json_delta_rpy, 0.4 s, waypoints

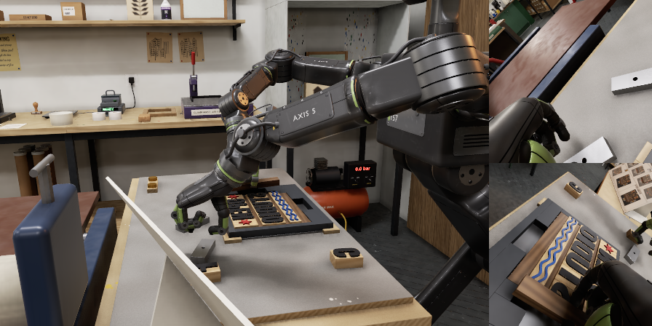R 459 -92 53, -6 -5 -100, 1 100 -5, 8, tips 17 31 106, 18 63 107, 7 45 63, -10 43 56, -22 42 51. L 610 174 52, 3 -2 -100, -93 37 -4, 15, tips 17 -26 107, 17 -68 108, 6 -43 74, -10 -40 66, -21 -39 60. Base. Camera 656 906 386, -17 -95 -26, -98 18 -2

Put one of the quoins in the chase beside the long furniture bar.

{"right": {"position": {"x": -0.3, "y": -1.7, "z": -2.1}, "rotation": {"roll": -0.6, "pitch": 0.1, "yaw": -0.3}, "grip": 0.00, "thumb": {"thumb_x": 1.4, "thumb_y": 8.7, "thumb_z": -3.7}, "index": {"index_x": 1.1, "index_y": -7.3, "index_z": -3.2}, "middle": {"middle_x": 0.0, "middle_y": 0.0, "middle_z": -0.1}, "ring": {"ring_x": -0.3, "ring_y": -0.6, "ring_z": 0.1}, "little": {"little_x": 0.4, "little_y": -0.2, "little_z": 0.3}}, "left": {"position": {"x": -0.4, "y": -0.2, "z": -3.1}, "grip": 0.18, "thumb": {"thumb_x": -0.5, "thumb_y": 2.5, "thumb_z": 0.0}, "index": {"index_x": -0.5, "index_y": -2.5, "index_z": 0.0}, "middle": {"middle_x": 0.0, "middle_y": -0.1, "middle_z": 0.2}, "ring": {"ring_x": 0.0, "ring_y": 0.0, "ring_z": 0.2}, "little": {"little_x": 0.3, "little_y": 0.2, "little_z": 0.1}}, "base": {"forward": 0.0, "left": -0.2, "turn_left": 0.0}}
